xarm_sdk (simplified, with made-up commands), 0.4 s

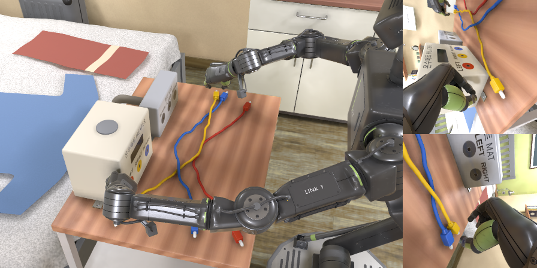R 544 -298 894, 10 -54 -83, 98 17 0, 21, tips 15 22 124, 15 72 125, 6 43 74, -10 40 66, -21 39 60. L 692 305 910, 61 -11 -78, 17 99 -1, 0, tips 15 -39 124, 17 -51 125, 6 -44 68, -10 -41 61, -22 -40 55. Base. Camera 282 970 1809, 18 -73 -66, -97 -25 0
right.set_servo_cartesian([543.6, -297.7, 894.0, 179.7, 33.6, 99.8])
right.set_gripper_position(185)
right.move_thumb(14.6, 21.9, 124.3)
right.move_index(15.0, 72.4, 125.4)
right.move_middle(6.3, 43.3, 73.9)
right.move_ring(-9.9, 40.2, 65.9)
right.move_little(-21.3, 39.0, 59.6)
left.set_servo_cartesian([692.2, 305.2, 909.8, -179.5, 38.5, 170.8])
left.set_gripper_position(0)
left.move_thumb(14.9, -39.0, 124.2)
left.move_index(16.9, -50.7, 125.4)
left.move_middle(6.0, -43.5, 68.0)
left.move_ring(-9.7, -40.9, 61.1)
left.move_little(-21.6, -40.0, 55.4)
base.move(0.0, 0.0, 0.0)

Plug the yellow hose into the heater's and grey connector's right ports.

right.set_servo_cartesian([540.4, -300.7, 893.9, 179.7, 33.6, 99.8])
right.set_gripper_position(184)
right.move_thumb(14.8, 21.7, 124.3)
right.move_index(14.8, 72.6, 125.4)
right.move_middle(6.2, 43.4, 73.8)
right.move_little(-21.1, 39.0, 59.7)
left.set_servo_cartesian([693.8, 307.8, 905.5, -179.4, 38.4, 172.9])
left.move_thumb(15.6, -42.2, 123.3)
left.move_index(17.2, -47.2, 124.5)
left.move_middle(6.0, -43.5, 67.9)
left.move_ring(-9.8, -40.7, 60.5)
left.move_little(-21.3, -40.0, 55.4)
